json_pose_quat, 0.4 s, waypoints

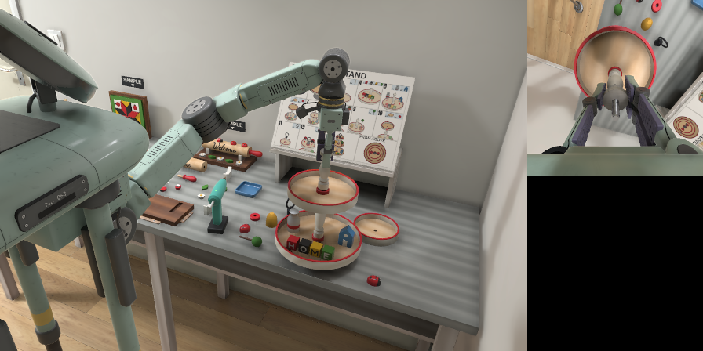R 630 -399 313, 1 0 -100, 92 38 1, 30. Base. Camera -345 -664 816, 79 36 -49, 42 -91 1
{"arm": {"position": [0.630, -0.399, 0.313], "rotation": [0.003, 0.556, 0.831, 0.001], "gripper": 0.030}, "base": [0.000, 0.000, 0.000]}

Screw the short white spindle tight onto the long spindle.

{"arm": {"rotation": [0.003, 0.555, 0.832, 0.001], "gripper": 0.043}}
